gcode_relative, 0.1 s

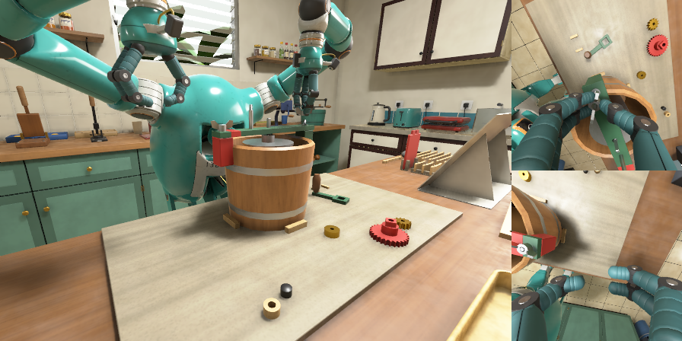R 431 -283 287, -2 -1 -100, 29 -96 0, 29, tips 0 -24 129, 12 22 131, -12 23 131. L 435 91 278, -2 -3 -100, 91 -40 -1, 6, tips 0 12 145, 12 -10 146, -12 -13 147. Base. Camera 889 -399 296, -78 56 -28, 59 81 0

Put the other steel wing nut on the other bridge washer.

T1 G91 G1 X0.0 Y0.0 Z0.0 A0.0 B0.0 C0.0 S29.3
T2 G91 G1 X0.8 Y-0.1 Z-1.4 A0.1 B0.2 C-0.1 S0.0
